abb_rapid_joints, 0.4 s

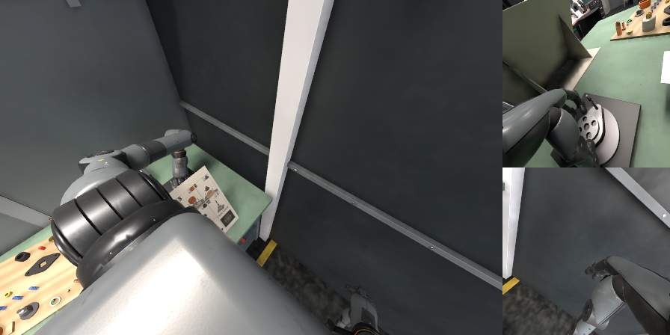R joints -47 16 -28 122 -22 -39 30, 294 -197 834, 1 1 -100, 100 0 1, 96, tips 17 -13 122, 29 106 123, 6 107 125, -18 107 121. L joints -7 65 -12 67 86 -94 -146, 245 622 847, -3 15 -99, 58 81 10, 30, tips 17 -15 109, 27 -78 109, 6 -44 71, -13 -40 63. Torso joints 799. Base. Head 40 52. Camera 108 49 1547, 48 40 -78, 64 -77 0
T_ROB_R: MoveAbsJ [-46.6,16.3,-27.5,122.0,-22.0,-38.9,29.8], vmax, fine, tool0;
T_ROB_R: g_MoveTo 96.0;
T_ROB_R: Set_thumb [16.8,-12.8,121.9];
T_ROB_R: Set_index [29.1,106.0,123.5];
T_ROB_R: Set_middle [5.6,107.0,124.6];
T_ROB_R: Set_ring [-18.0,106.8,121.1];
T_ROB_L: MoveAbsJ [-6.5,65.4,-11.7,67.1,85.6,-93.9,-145.8], vmax, fine, tool0;
T_ROB_L: g_MoveTo 29.8;
T_ROB_L: Set_thumb [16.7,-14.7,108.7];
T_ROB_L: Set_index [26.9,-78.4,109.4];
T_ROB_L: Set_middle [5.6,-43.6,70.9];
T_ROB_L: Set_ring [-13.2,-40.4,63.2];
Set_torso [798.6];
Set_base [0.0,0.0,0.0];
Set_head [40.0,51.6];

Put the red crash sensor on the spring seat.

T_ROB_R: MoveAbsJ [-46.7,16.4,-27.5,122.0,-21.9,-38.8,29.8], vmax, fine, tool0;
T_ROB_R: Set_thumb [16.8,-12.7,121.9];
T_ROB_R: Set_index [29.1,105.9,123.5];
T_ROB_L: MoveAbsJ [-12.2,70.1,-6.3,74.7,89.5,-96.3,-142.5], vmax, fine, tool0;
T_ROB_L: g_MoveTo 29.7;
T_ROB_L: Set_thumb [17.7,-14.7,107.7];
T_ROB_L: Set_index [26.7,-78.4,109.4];
T_ROB_L: Set_middle [5.6,-43.6,73.9];
T_ROB_L: Set_ring [-13.3,-39.9,66.0];
Set_base [0.2,0.0,0.0];
